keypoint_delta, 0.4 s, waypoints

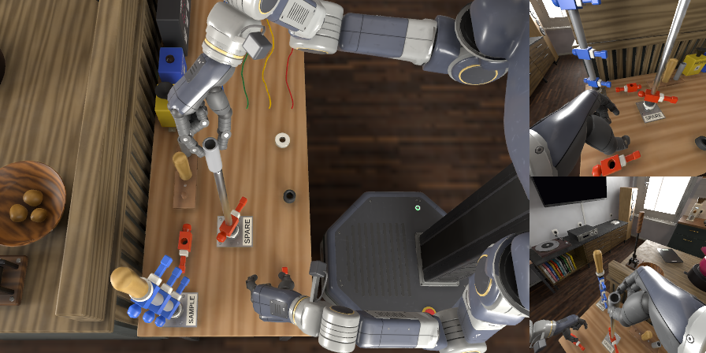R -78 689 308, 19 84 -51, -94 0 -34, 9, tips 15 29 124, 16 62 125, 6 45 62, -10 43 56, -22 42 51. L 18 1085 170, -5 84 54, 100 0 8, 28, tips 15 -17 125, 15 -77 125, 7 -43 74, -10 -41 66, -21 -39 60. Base. Camera 1920, 1 94 35, 100 -1 0

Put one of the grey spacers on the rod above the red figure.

R503505497491501497509501503t501517495i502484494m500500500r500500500l500500500 L499500501496499499505499500t500500500i500501500m500500500r500500499l500500500 B500500500
